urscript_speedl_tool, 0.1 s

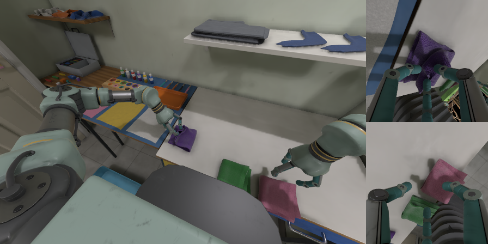R 383 462 163, 0 100 1, -38 1 -93, 72, tips 0 -44 146, 38 22 147, -38 22 147. L -34 526 408, 53 82 -22, 71 -29 64, 30, tips 0 24 145, 19 -11 145, -20 -11 145. Base. Head 22 48. Camera 1322, 0 75 67, 100 0 0

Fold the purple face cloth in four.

speedl(in_tool([0.000, 0.000, 0.000, 0.00, 0.00, 0.00]), a=5) # right
rq_move(126) # right
set_thumb([0.000, 0.000, 0.000]) # right
set_index([0.000, 0.000, 0.000]) # right
set_middle([0.000, 0.000, 0.000]) # right
speedl(in_tool([0.004, -0.004, -0.047, 0.00, 0.00, 0.00]), a=5) # left
rq_move(196) # left
set_thumb([0.000, 0.000, 0.000]) # left
set_index([0.000, 0.000, 0.000]) # left
set_middle([0.000, 0.000, 0.000]) # left
set_base([0.000, 0.000, 0.00])
set_head([0.00, 0.00])
